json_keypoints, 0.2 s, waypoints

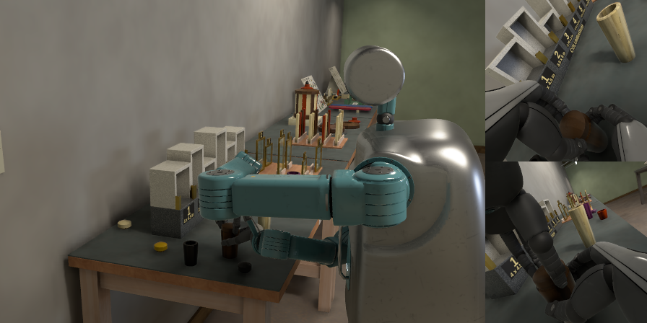R 495 -119 42, 90 -16 -40, -18 -98 -1, 42, tips 17 18 125, 21 75 125, 4 74 124. L 500 -116 82, 0 0 -100, -76 65 0, 40, tips 18 -19 124, 20 -76 125, 4 -73 125. Base. Camera 45 1150 612, 30 -92 -25, -95 -32 1
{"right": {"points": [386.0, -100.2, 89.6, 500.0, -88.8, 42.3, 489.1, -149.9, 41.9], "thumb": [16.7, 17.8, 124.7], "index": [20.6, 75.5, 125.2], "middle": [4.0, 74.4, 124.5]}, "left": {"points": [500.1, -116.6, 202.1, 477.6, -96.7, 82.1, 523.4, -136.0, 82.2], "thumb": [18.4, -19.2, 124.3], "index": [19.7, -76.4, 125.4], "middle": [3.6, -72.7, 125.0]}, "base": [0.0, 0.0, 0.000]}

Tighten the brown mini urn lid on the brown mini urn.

{"right": {"points": [386.4, -101.0, 89.9, 499.1, -95.3, 42.8, 491.7, -141.1, 42.4], "thumb": [16.0, 55.0, 112.6], "index": [20.3, 52.3, 119.2], "middle": [4.5, 62.8, 121.6]}, "left": {"points": [499.4, -116.5, 201.3, 483.2, -100.6, 81.3, 514.7, -133.5, 81.3], "thumb": [13.1, -53.4, 113.2], "index": [20.3, -50.9, 118.9], "middle": [4.8, -62.6, 122.4]}, "base": [0.0, -0.2, 0.000]}
